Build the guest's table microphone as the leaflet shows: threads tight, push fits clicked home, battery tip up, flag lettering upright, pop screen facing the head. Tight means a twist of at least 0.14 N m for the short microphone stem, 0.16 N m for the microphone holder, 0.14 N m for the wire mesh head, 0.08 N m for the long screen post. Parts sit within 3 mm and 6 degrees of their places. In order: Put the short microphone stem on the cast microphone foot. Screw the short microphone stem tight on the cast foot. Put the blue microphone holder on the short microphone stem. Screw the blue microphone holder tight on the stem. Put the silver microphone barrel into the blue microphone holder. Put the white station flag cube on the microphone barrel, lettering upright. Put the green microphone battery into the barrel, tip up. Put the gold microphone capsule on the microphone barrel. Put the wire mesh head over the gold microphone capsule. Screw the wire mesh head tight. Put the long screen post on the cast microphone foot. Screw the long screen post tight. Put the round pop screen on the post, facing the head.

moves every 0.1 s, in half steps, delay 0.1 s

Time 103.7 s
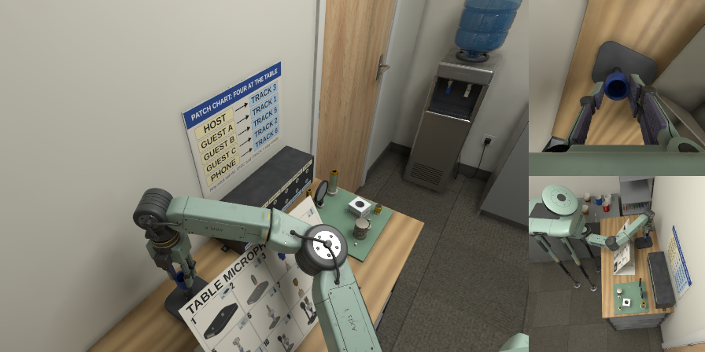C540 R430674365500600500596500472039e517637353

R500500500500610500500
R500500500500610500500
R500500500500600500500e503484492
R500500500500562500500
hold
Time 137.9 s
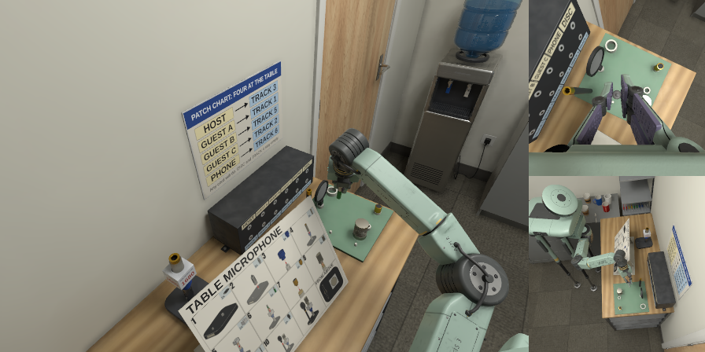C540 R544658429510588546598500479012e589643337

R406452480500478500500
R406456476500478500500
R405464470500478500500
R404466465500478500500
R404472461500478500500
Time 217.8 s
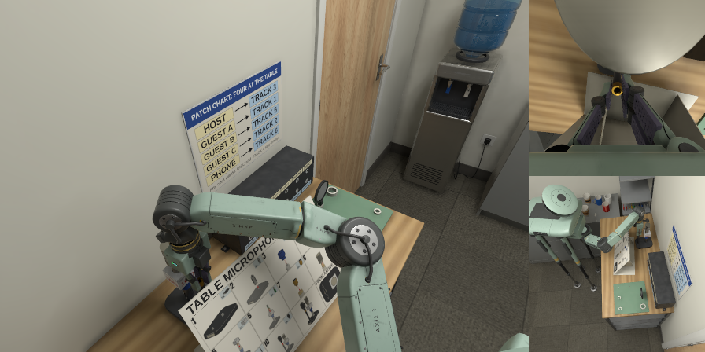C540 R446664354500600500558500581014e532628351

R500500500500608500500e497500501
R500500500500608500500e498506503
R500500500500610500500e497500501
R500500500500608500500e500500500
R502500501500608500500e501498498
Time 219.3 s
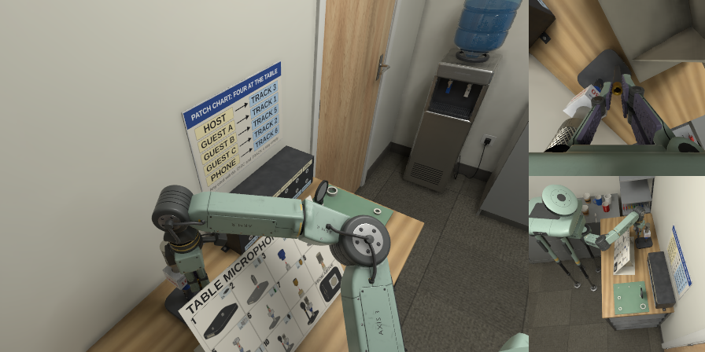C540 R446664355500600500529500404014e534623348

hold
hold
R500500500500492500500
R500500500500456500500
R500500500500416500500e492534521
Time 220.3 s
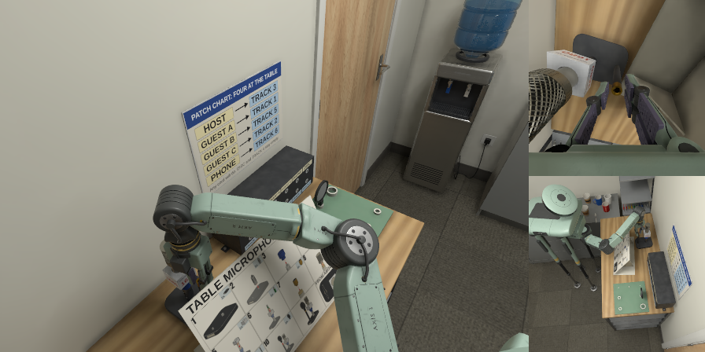C540 R446664354500600500598500478026e531633353

R500502500501394498500e490518508
R500502500501392498500e496508502
R501500498500392500500e501498498
R500498500500396500500e503498499
R500500500500396500500e499504502
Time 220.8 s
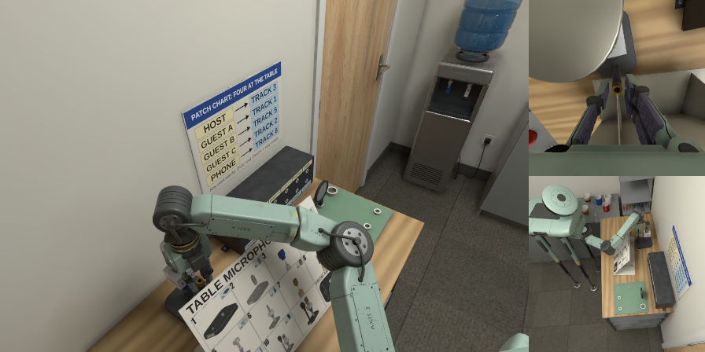C540 R446664354500600500569500572026e529637355

R498502499500394500500e500500500
R500500500500392500500
R503498499500394500500e503498499
R500500500500392500500e503498499
R500500500500394500500e504494498
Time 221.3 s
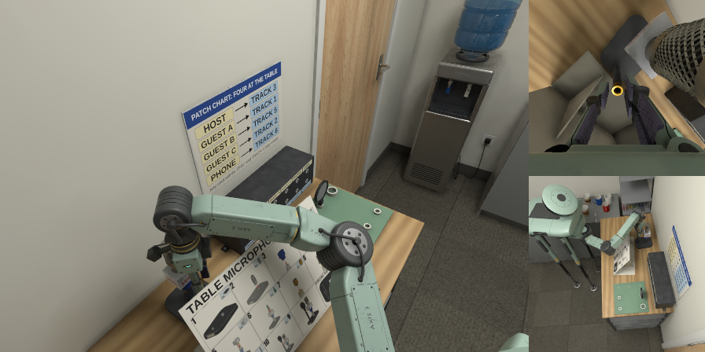C540 R446664354500600500475500597026e529637355

R500500500500394500500
R502500501500394500500e500500500
R500500500500392500500e501496498
R500500500500392500500e502494497
R500500500500394500500e500498500
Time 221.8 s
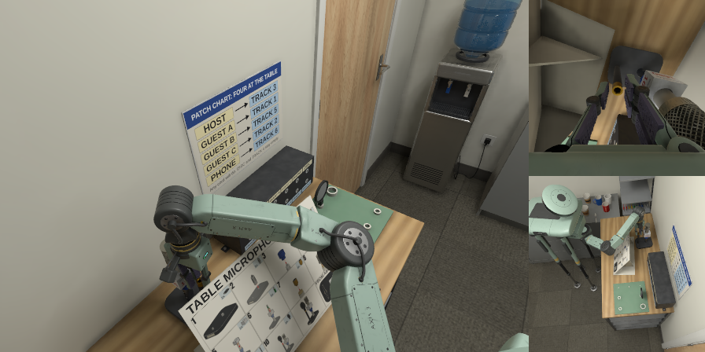C540 R446664354500600500405500530026e530637355

R501500503500392500500e496504502
R500500500500394500500e500500500
R500500500500392500500
R500500500501394498500e498498499
R499502502501392498500e498498499
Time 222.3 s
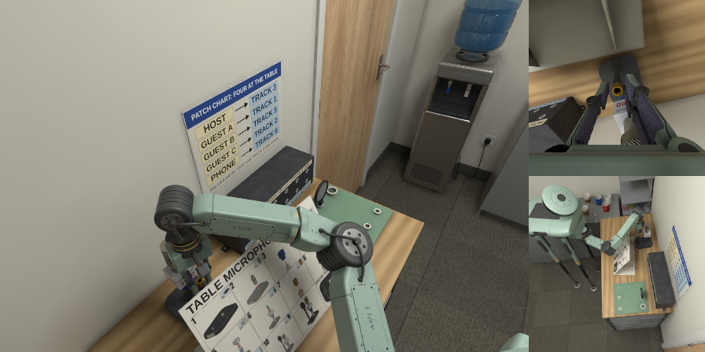C540 R446664354500600500425500434026e529638355

R500500500500398500500
R498500499500438500500
R500500500500480500500
hold
R502500501500500500483
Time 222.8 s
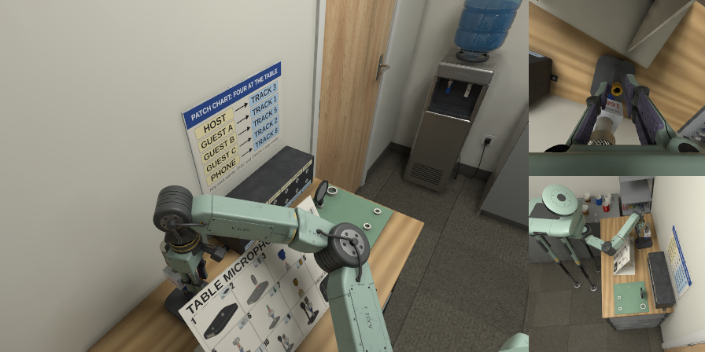C540 R446664354500600500474500403026e528640356

hold
hold
hold
hold
hold
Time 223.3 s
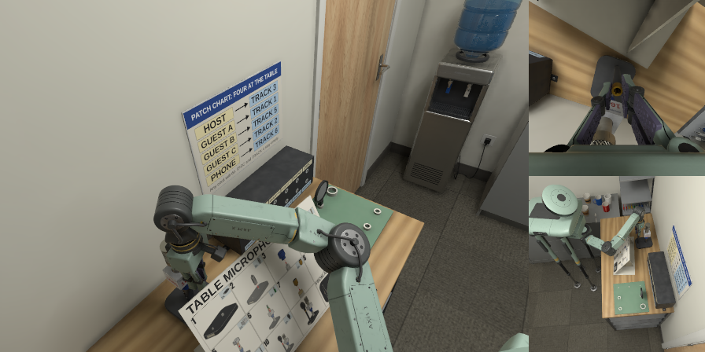C540 R446664354500600500474500403015e528640356

R500500500500508500494
R500500500500546500500
R500500500500586500500
R500500500500604500500
R500500500500608500500e515462484
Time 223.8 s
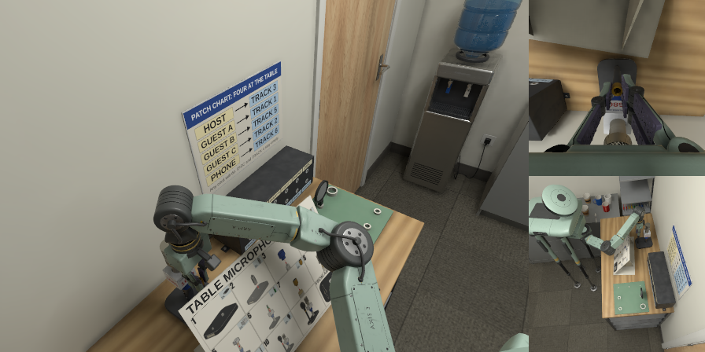C540 R446664354500600500436500424014e529637355

R500500500500608500500
R500500500500608500500
R500500500500606500500e506482490
R500500500502606501500e503490495
R500500500500606500500e501496498
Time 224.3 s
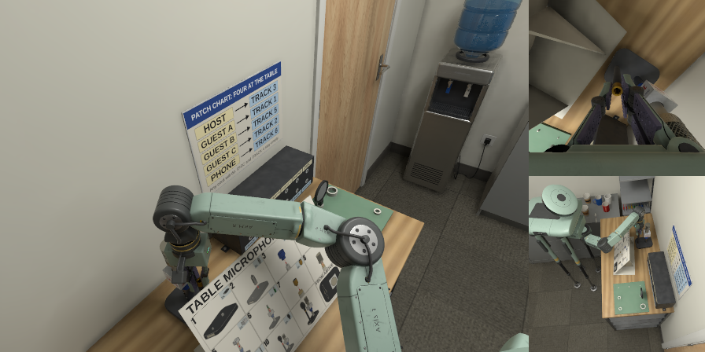C540 R446664354500600500401500515014e532629351

R500500500500608500500e501496498
R500500500500606500500e498506503
R500500500500608500500e498500499
R500500500500606500500e498500499
R500500500500608500500e502494497
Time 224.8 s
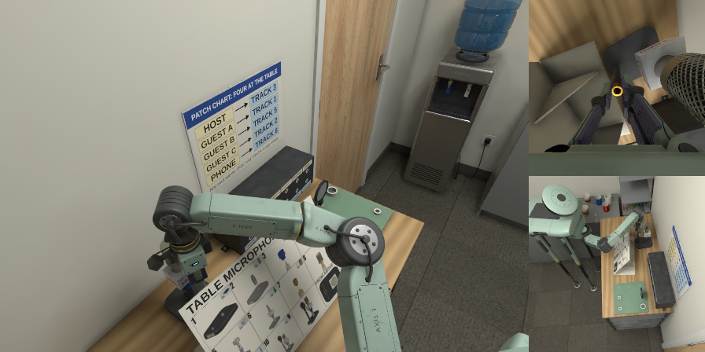C540 R446664354500600500461500592014e533628351

R500500500500610500500e499500502
R500500500500608500500e499502502
R500500500500606500500e497502501
R500500500500606500500e499498497
R500500500500610500500e497500501
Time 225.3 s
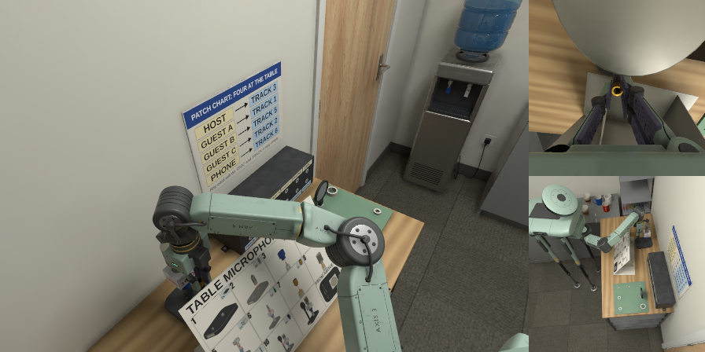C540 R446664354500600500559500581014e533628351

R500500500500608500500e501496498
R500500500500606500500e500500500
R500500500500608500500e498506503
R500500500500608500500e499502502
R500500500500608500500e500500500
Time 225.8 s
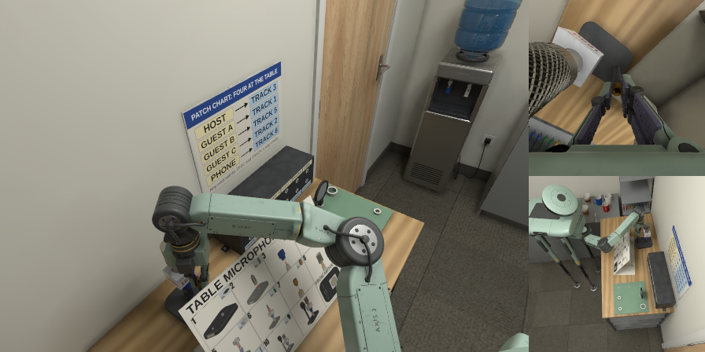C540 R446664354500600500600500492014e532629351

R500500500500608500500e501498498
R500500500500608500500
R500500500500608500500e503490495
R500500500500602500500e504496498
R500500500500564500500
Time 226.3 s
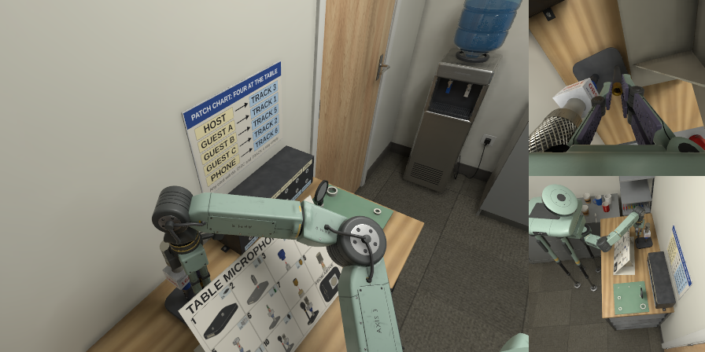C540 R446664355500600500545500411014e533627350

hold
hold
hold
R500500500500500500511
hold
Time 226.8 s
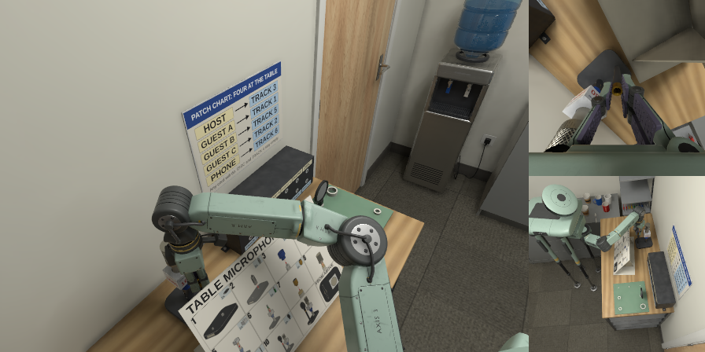C540 R446664355500600500529500404014e533626349

hold
hold
R500500500500476500500
R500500500500432500500
R500500500500402500500
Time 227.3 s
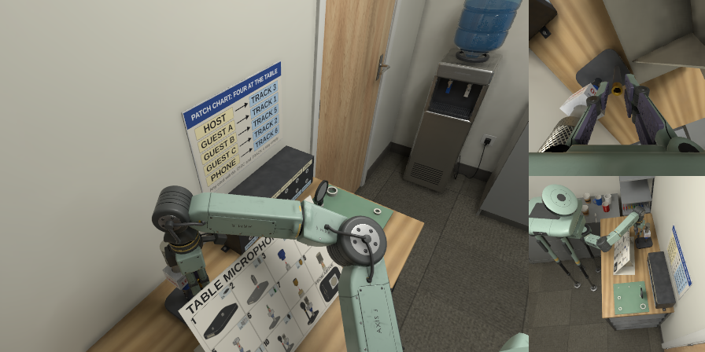C540 R446664355500600500535500406025e533626350

R498500499500396500500
R498500499500392500500e488540519
R498500499500392500500
R500500500500394500500
R501500498500394500500e498506503
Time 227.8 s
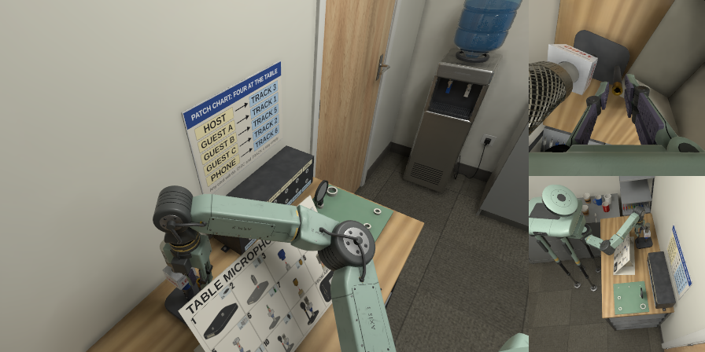C540 R446664354500600500599500488025e530636354

R501502498500394500500
R500500500500394500500e498498499
R500500500500390500500
R500498500500392500500e502492497
R500500500500390500500
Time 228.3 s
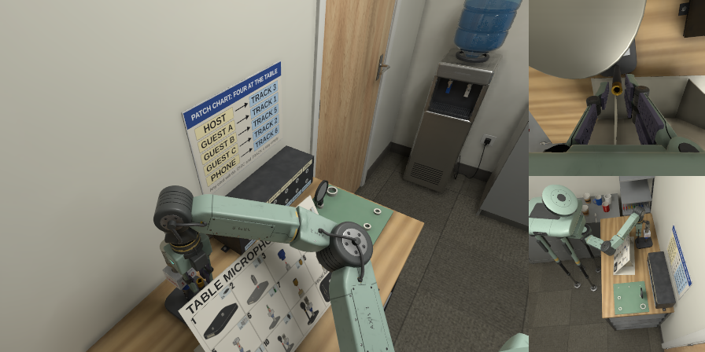C540 R446664354500600500562500578025e529638355

R500500500502392501500e500500500
R500502500500392500500e501496498
R502500501501392498500e501494498
R500500500500392500500e501496498
R500500500500394500500
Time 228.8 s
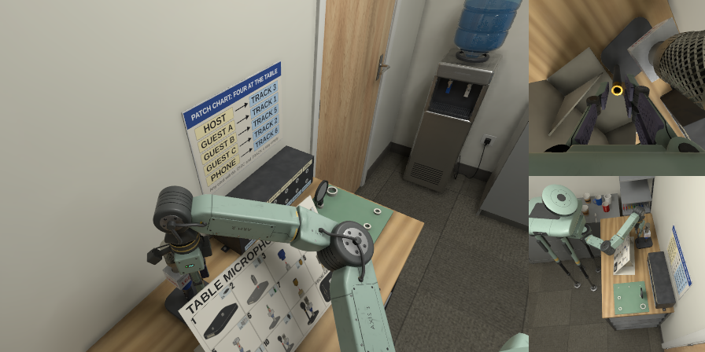C540 R446664354500600500466500594025e530637355

R502500501500392500500e500500500
R500500500500390500500e500498500
R500498500500392500500e502492497
R500500500500394500500
R500500500500394500500e500500500
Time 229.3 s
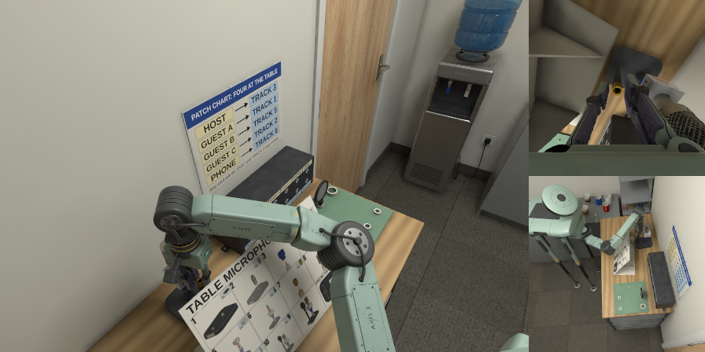C540 R446664354500600500402500520025e530637355

R500502500500390500500e500498500
R500500500500392500500e500500500
R500500500500394500500e500500500
R499500502500394500500
R499500502500394500500e491516506
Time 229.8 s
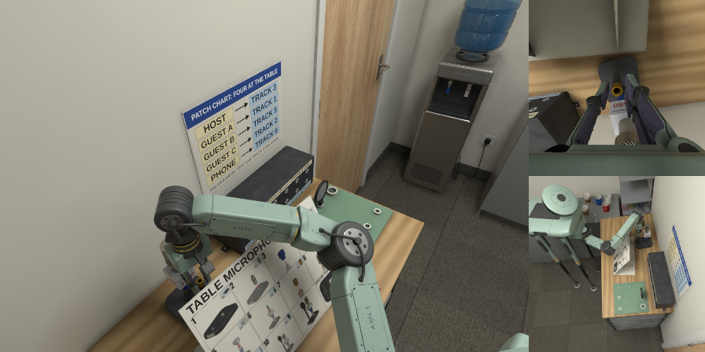C540 R446664354500600500433500426025e530637355

R500500500500416500500
R500500500501460498500e498498499
R500500500501490498500
hold
R500500500500500500481
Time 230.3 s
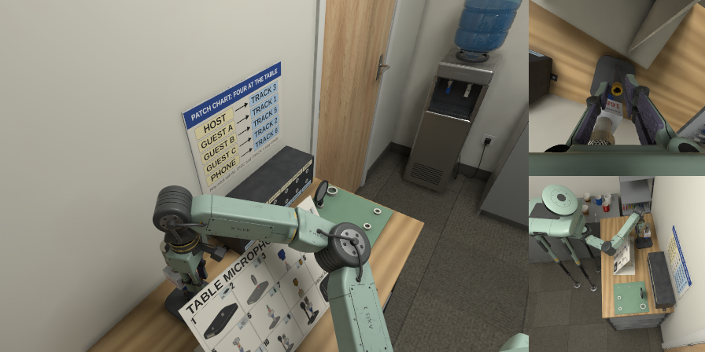C540 R446664354501600500475500403025e528639356

hold
R500500500
hold
hold
hold
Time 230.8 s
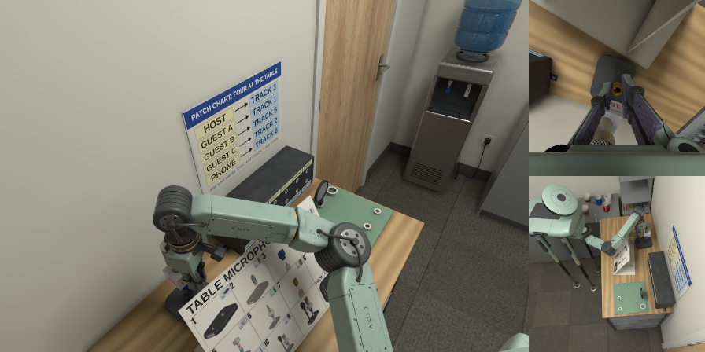C540 R446664354500600500475500403015e528639356

hold
hold
R500500500500526500500
R500500500500568500500
R500500500500596500500
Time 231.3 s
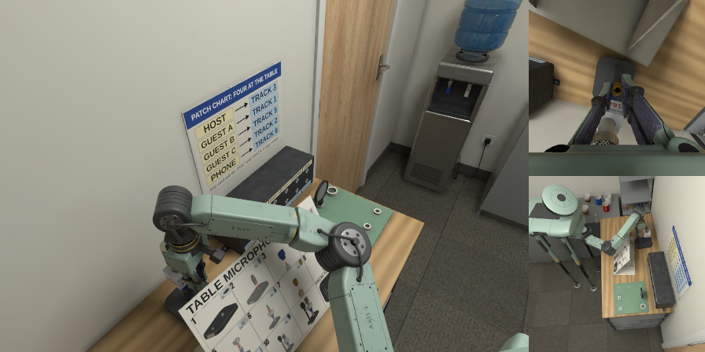C540 R446664355501600500461500408014e529638355

R500500500502606501500
R501500498502608501500
R500500500500606500500e515462481
R500500500500608500500e510472485
R501500498500608500500e503490495
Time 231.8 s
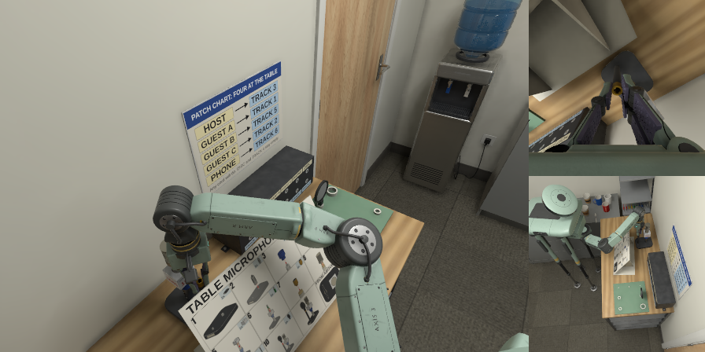C540 R446664354500600500401500483014e532630352

R500500500500608500500e501496498
R500500500500608500500e501498498
R500500500500610500500e501498498
R500500500500610500500e500498500
R500500500500606500500e500498500
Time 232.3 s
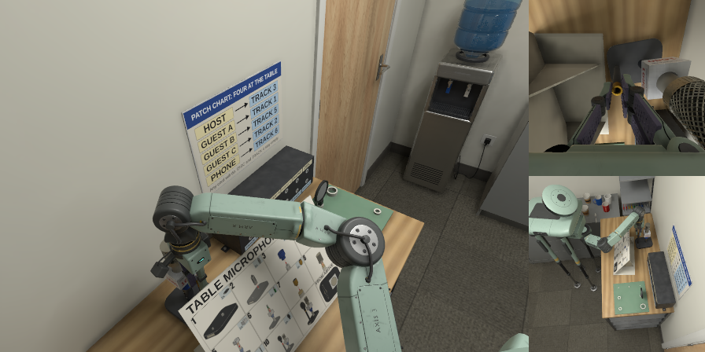C540 R446664354500600500434500575014e533628351

R500500500500608500500e501498498
R500500500500608500500e499506502
R500500500500606500500e500500500
R500500500500584500500
R500500500500540500500
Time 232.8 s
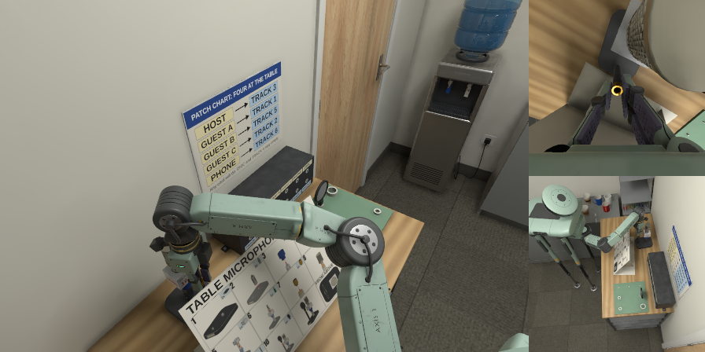C540 R446664354500600500527500596015e533628351

R500500500500512500500
hold
hold
R500500500500532500500e495516508
R500500500500564500500
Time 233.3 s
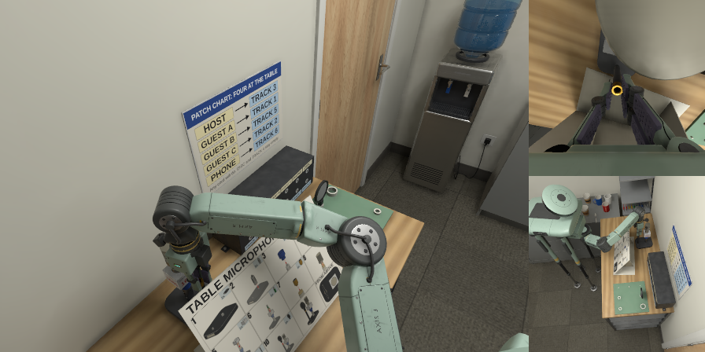C540 R446664354500600500540500592014e533627350

R500500500500576500500e498498499
R500500500501576498500e498504503
R501500498501580498500
R500500500500572500500e498506503
R500500500500544500500
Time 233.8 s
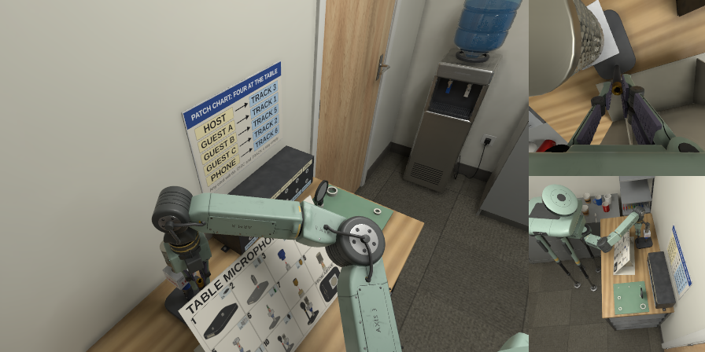C540 R446664354500600500590500544015e532628350

hold
hold
R500500500500532500500e502496497
R500500500500564500500e503490495
R500500500500578500500e499502502
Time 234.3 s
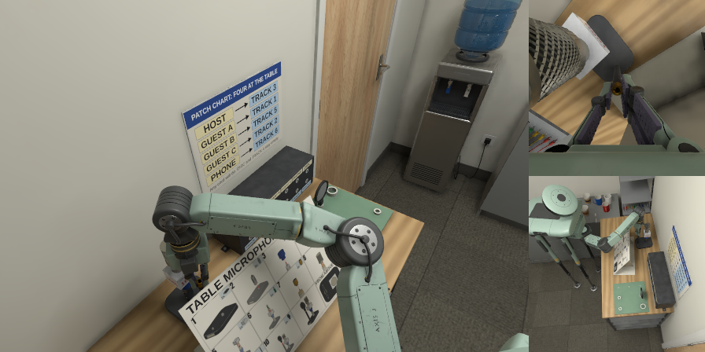C540 R446664354500600500597500523014e532629351

R500500500500578500500
R501500498500576500500e499504502
R500500496500572500500e498508503
R499500494498544499500
R498500496500516500500
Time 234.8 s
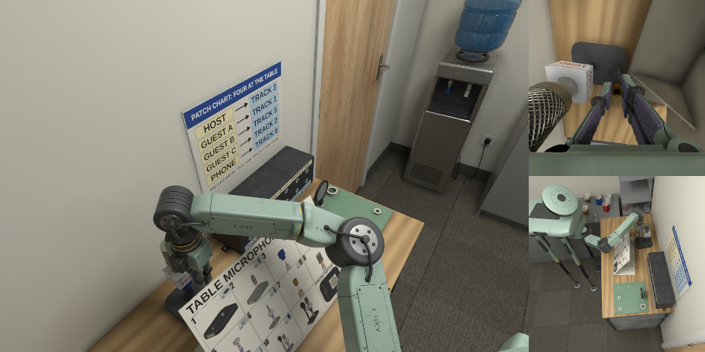C540 R446664355500600500587500450015e533629351

hold
hold
R497500498499500502518
hold
hold
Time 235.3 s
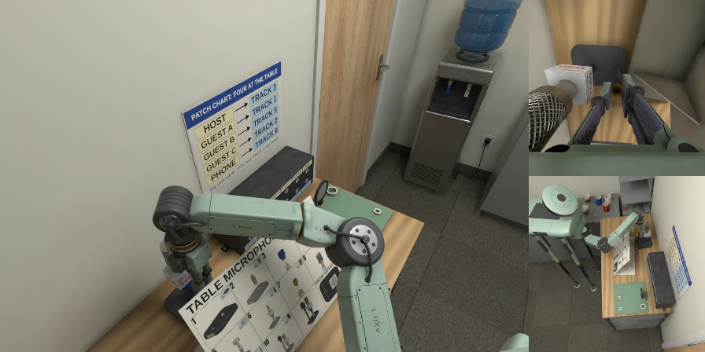C540 R446664355500600500585500447017e532629351

hold
hold
hold
R500496500
R500476500
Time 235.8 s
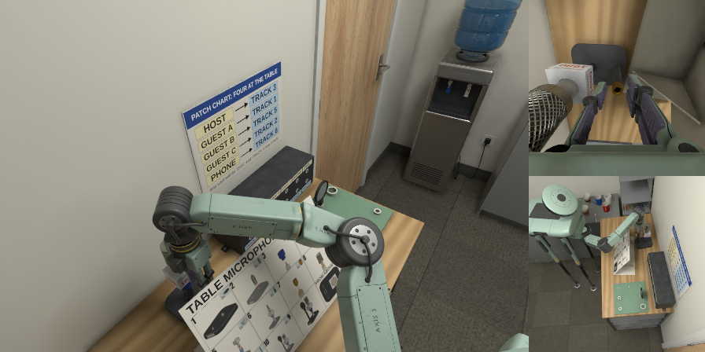C540 R446664354500600500585500447033e532629351

R503460502
R511468512
R525490528
R543502551498502499500
R558504570497502501497
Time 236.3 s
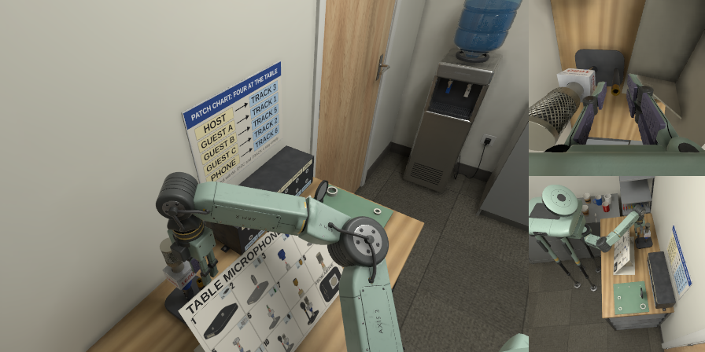C540 R450658359500600500585500447033e534627350

R565504577499502502500
R567502581499502502500
R567502581
R566504580498504499500e532520506
R567506581
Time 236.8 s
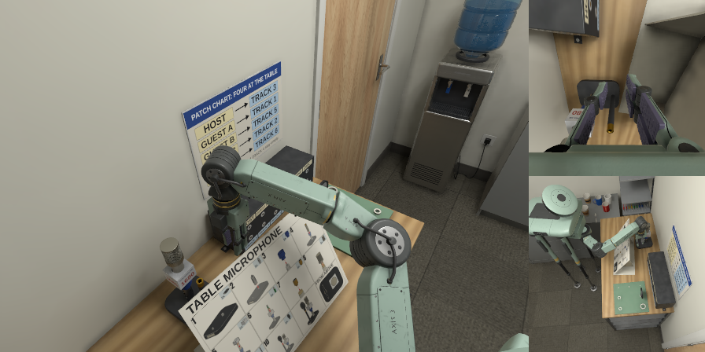C540 R467659380498600498584500446030e546631351

R567506578499502502500
R568506579499504502500
R568506576499504502500
R572508577499504502500
R574508573
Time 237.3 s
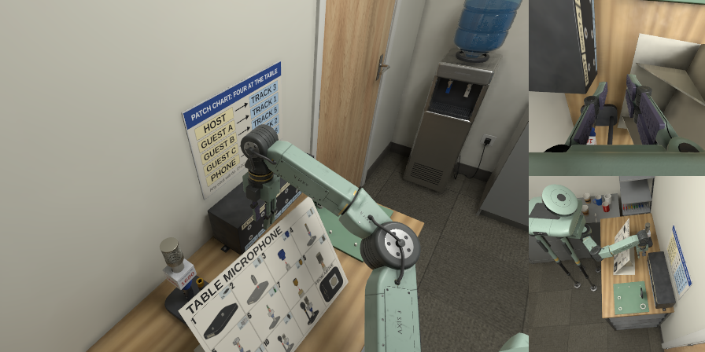C540 R486661402497600496582500443030e552635352

R575510572498504499500
R575510569497504501500
R575512564499504502500
R572512558500504500500
R559510545
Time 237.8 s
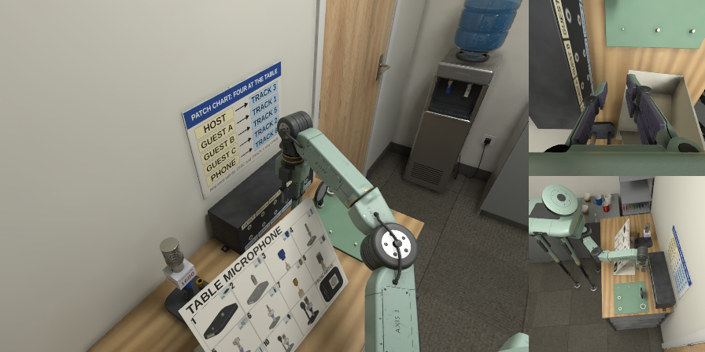C540 R507663421495600493580500440030e552637353

R537508528500502500500
R517504513
hold
hold
hold
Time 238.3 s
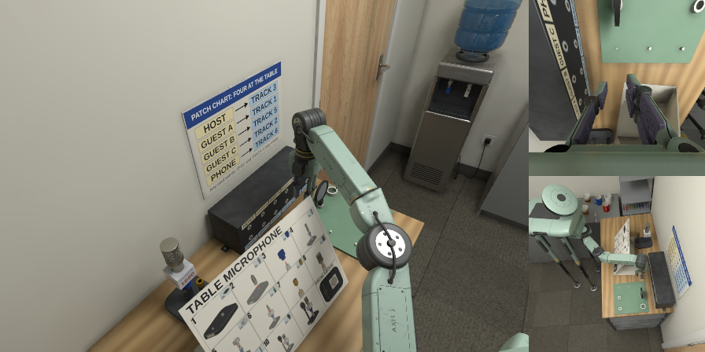C540 R514665427495600493579500439030e550638354

hold
hold
B500498500
B502492500
B504483500
B506475500
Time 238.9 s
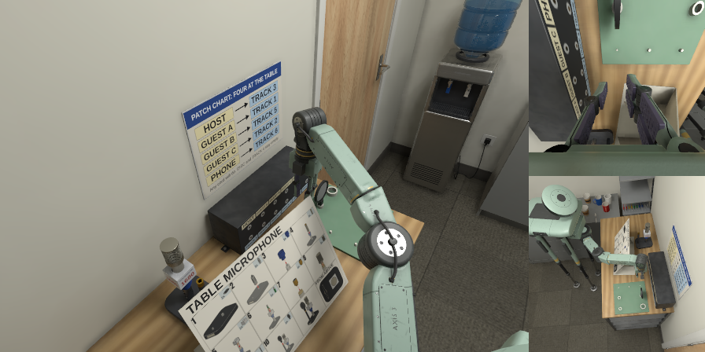C540 R515664428495600493579500439030e551638355

B507469500
B508466500
B509463500
B509464500
B508468500
